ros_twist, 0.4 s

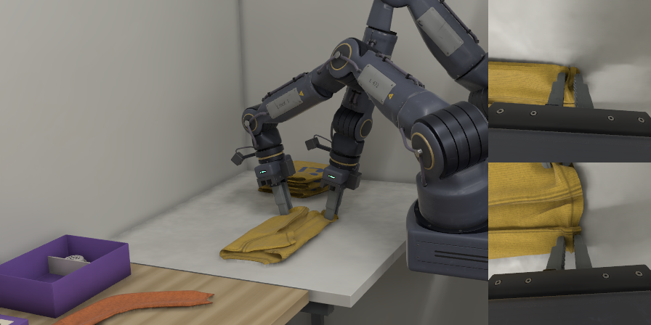R 413 -78 797, 26 0 -97, 0 -100 0, 13. L 526 -71 797, -26 0 -97, 1 -100 0, 13. Base. Camera -308 1589 1362, 48 -85 -23, -87 -48 -5

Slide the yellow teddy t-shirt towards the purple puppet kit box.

right_twist: {linear: {x: -0.001, y: 0.002, z: -0.001}, angular: {x: -0.01, y: 0.00, z: 0.00}}
right_gripper: {position: 0.012}
left_twist: {linear: {x: 0.000, y: 0.001, z: -0.001}, angular: {x: 0.01, y: 0.01, z: 0.01}}
left_gripper: {position: 0.012}
cmd_vel: {linear: {x: 0.000, y: 0.000}, angular: {z: 0.000}}
